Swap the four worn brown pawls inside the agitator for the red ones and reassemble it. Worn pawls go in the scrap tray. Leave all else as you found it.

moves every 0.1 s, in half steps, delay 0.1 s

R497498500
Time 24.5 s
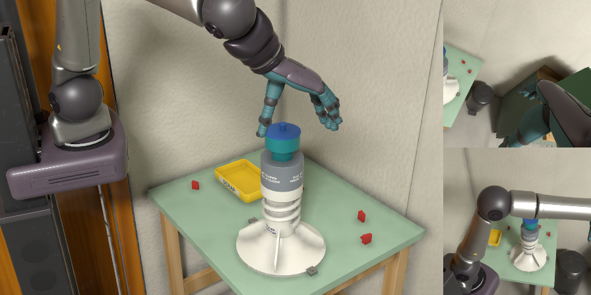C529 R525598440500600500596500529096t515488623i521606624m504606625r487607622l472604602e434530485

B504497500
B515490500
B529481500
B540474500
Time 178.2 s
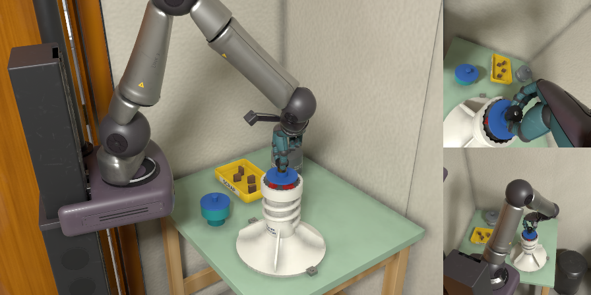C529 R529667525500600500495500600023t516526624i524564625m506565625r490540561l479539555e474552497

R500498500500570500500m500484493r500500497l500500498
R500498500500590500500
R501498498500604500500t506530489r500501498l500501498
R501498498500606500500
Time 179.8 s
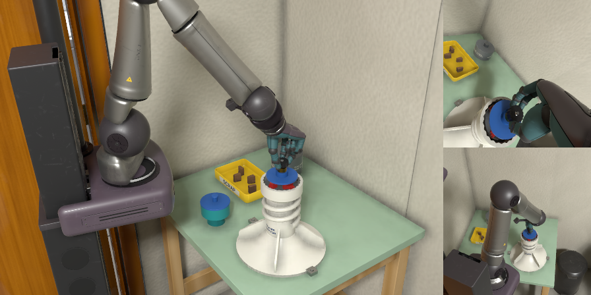C529 R529667526500600500566500575022t511527624i526563625m505565625r490543556l478542551e459546500

Rt504508499i498496499m500496499
R501494498t500499500i500501500m500501500
R501490498t500497500i501503500m500503500
R500474497t501496500i501505500m500505500
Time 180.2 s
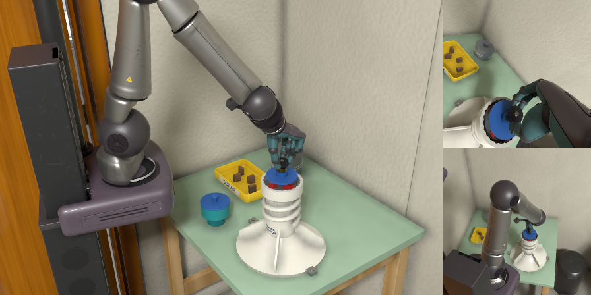C529 R530666526500600500566500575027t510524624i526565625m505567625r490543556l478542551e459546500

R497456500500502500500t503491500i500511500m500510500r500498504l500499504
R490436510496510499500t504493500i498510500m501507500r500499504l500499503
R484424526492520501500t503496500i498506500r500498507l501498506
R475430549486528502500t502500500l500500503
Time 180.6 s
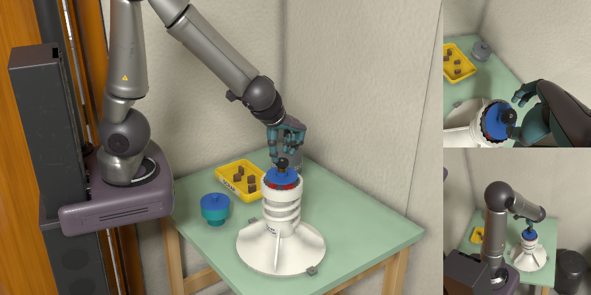C529 R529660526500600499568501573043t513517624i525575625m506575626r490541559l478541554e454545502

R472442566486530502500i499500500r500500504l500500503
R476462579489530502500t501501500r500500502l500500502
R482476583492528501500r500500502
R490490589493526500500
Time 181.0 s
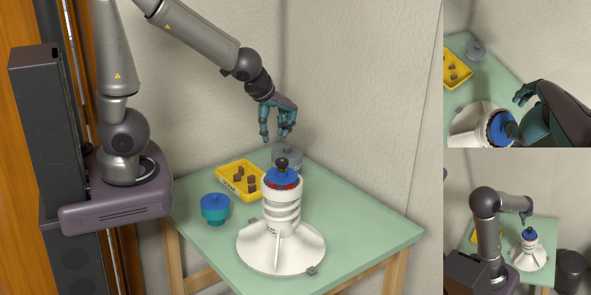C529 R525651536498600492578507562043t515518624i524575625m506575625r490541564l478540558e440543504

R494500594496524499500r500500502l501500501
R498512605497522500500
R503522616498522499500
R510536630501522498500l500499501
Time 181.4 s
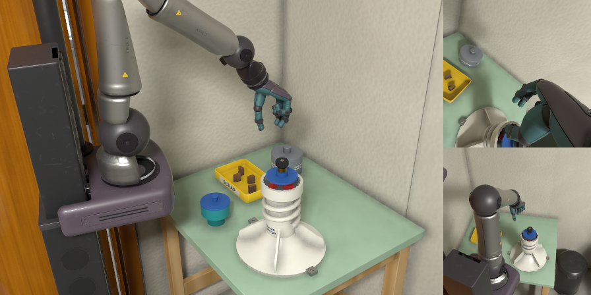C529 R524651551496599489585509551042t515518624i524575625m506575626r490541566l479540559e442544505

R516548642502520497500
R523560650505518496500
R527570650508516496500
R533576647508514496500
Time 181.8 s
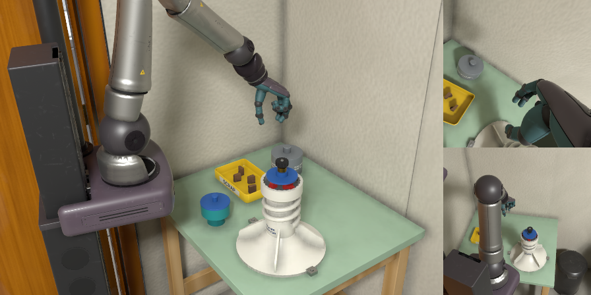C529 R527659573496599490590508542042t515518624i524575625m506575625r490541566l479539560e455546516

R536582642509512494500
R538588636509510494500
R540592632509510494500
R544598628509508494500
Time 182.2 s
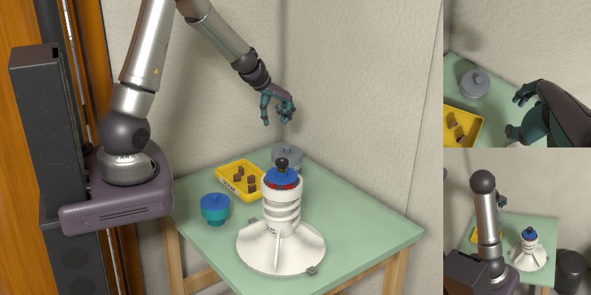C529 R532672596497600494593505537042t515518624i524575625m506575626r490541566l479539560e466555537

R546602624509506494500
R548608618508506496500
R547610610
R541608591
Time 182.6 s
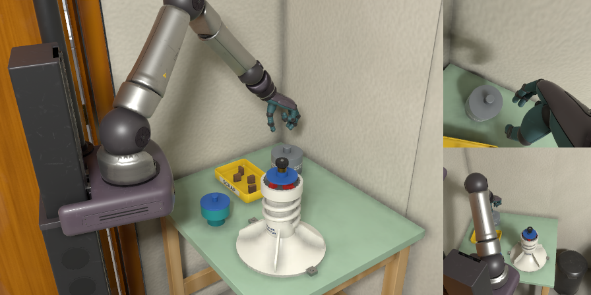C529 R539688616499600498594501534042t515518624i524575625m506575626r490541566l479539560e472571557

R533602571
R524588545
R515572523
R507546507
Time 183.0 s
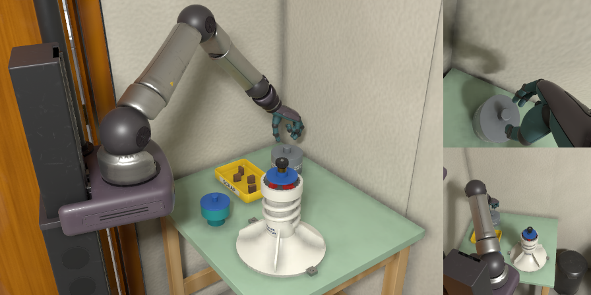C529 R544704627499600499594501533042t515518624i524575625m506575626r490541566l479539560e478588568

hold
hold
hold
hold
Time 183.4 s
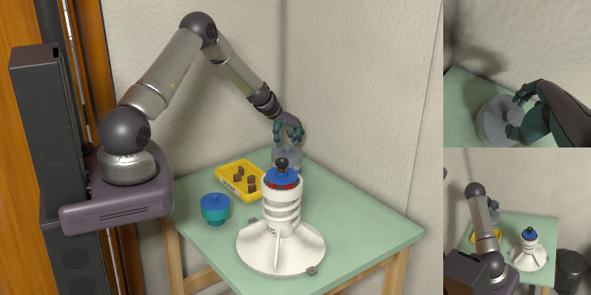C529 R545709628500600499594501533042t515518624i524575625m506575626r490541566l479539560e478593571

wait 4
R500496497
hold
hold
R500498497
hold
hold
R500508497t500505500i500496500m500495500
R500520497
R500526497i500496500m500495500
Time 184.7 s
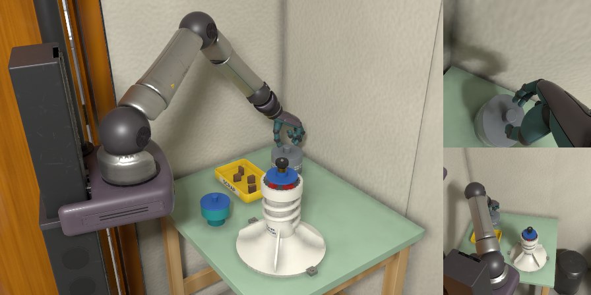C529 R545709628500600499594501533041t515519624i524575625m506574626r490541566l479539560e478593571

R500528497501500498500t500504500i500496500m500495500
R500520497i500496500m500495500
R500514497t500503500i500496500m500495500
Rt500504500i500496500m500494500
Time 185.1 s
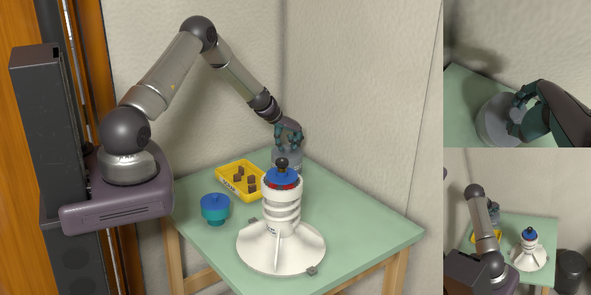C529 R545713628500600499594500533029t515524624i524569625m506567626r490541566l479539560e478597573

Rt500504500i500496500m500494500
Rt500499500i500496500m500499500
Ri500496500
Ri500495500
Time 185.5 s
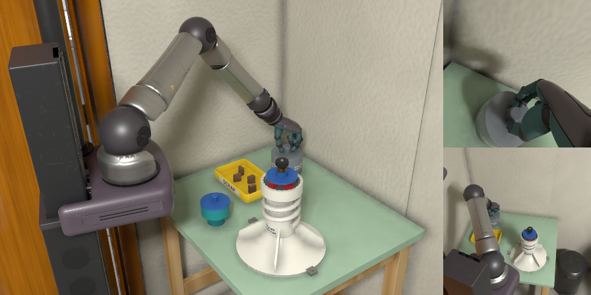C529 R545714628500600500594500533024t515525625i524564625m506564626r490541566l479539560e477597574

Rt500507499i499498500m500496499
Rt501519495i499494497m500490496r500500497l500501498
Rt503528491i498489496m499486494l501500497
Rt502523493i499491496m499489495r500500497l501501497
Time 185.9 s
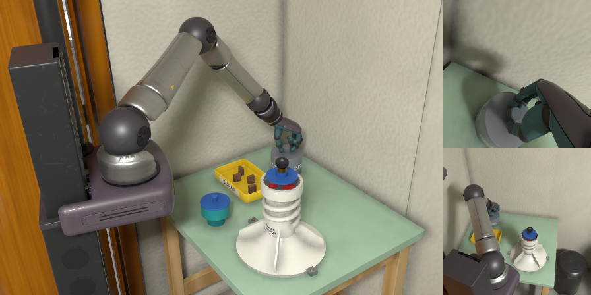C529 R545714628500600500594500533022t515526624i524562625m506562625r490541566l478539559e477597574

Ri498490497r500500497l501501497
Rt502521494r500500497
Rr500500497l500500498
R498494499r500500497l500500498
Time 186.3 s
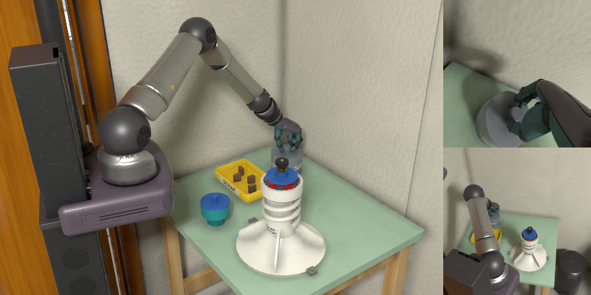C529 R545714628500600500594500533020t515527624i523562625m506562625r490541562l479540556e477598574

R500478497
R499454494r500501497l500501498
R501418486500498500500
R499388470500496500500
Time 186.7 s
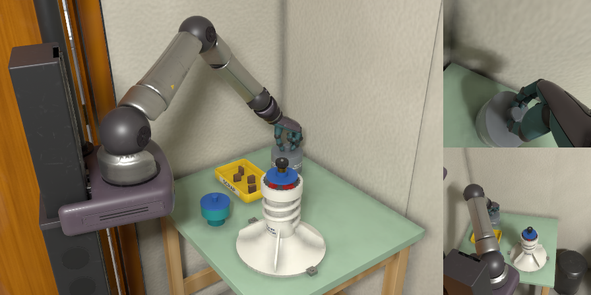C529 R545712628500600500594500533020t515527624i523563625m506562625r490541559l479540553e477596573

R500366448500494500500r499501498l500501498
R500358428500492500500t502524492i499488496m500488495
R500358411500490500500t502527490i498487495m500486494
R498364400499490502500t503530489i498485495m500485493r500501499e500388377
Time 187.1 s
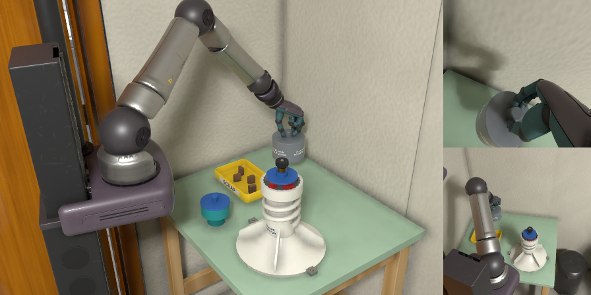C529 R546694622500600500594500535020t515527624i524562625m506562625r490542556l478542551e477580563

R496372389499490502500e495396366
R494378382499490502500i498486495e489404361
R489384374500490500500e478414359
R487390370500490500500
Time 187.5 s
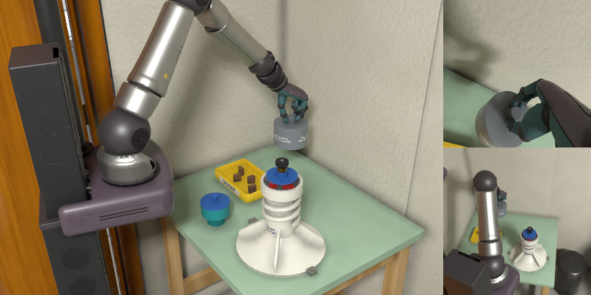C529 R546674606500600500592500540020t515527624i524562625m507562625r490543556l478542551e476563544

R485396366500492500500
R483402362499492502500
R480408360499492502500
R478414356499490502500
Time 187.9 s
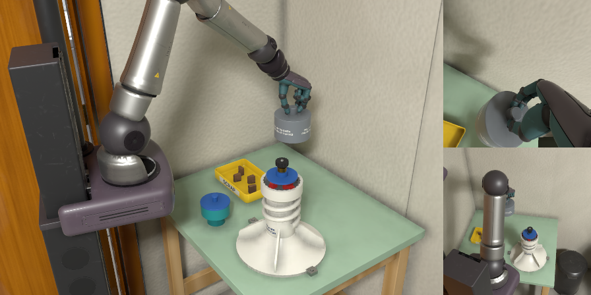C529 R544655583500600500589500545020t515527624i524562625m507562625r490543556l478542551e467550516

R474422358500490500500
R473430360500492500500
R468438359500492500500
R467446358499492502500
